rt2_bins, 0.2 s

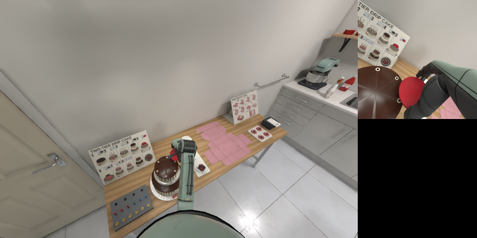R 596 142 1046, 1 -1 -100, 84 54 0, 97, tips 20 0 149, 30 118 151, 8 114 150, -14 50 71. Base. Head 13 42. Camera 112 19 1816, 72 17 -67, 22 -97 0

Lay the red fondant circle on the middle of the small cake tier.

0 92 148 129 128 127 143 74 128 128 128 128 128 128 128 128 128 128 128 128 128 128 128 128 128
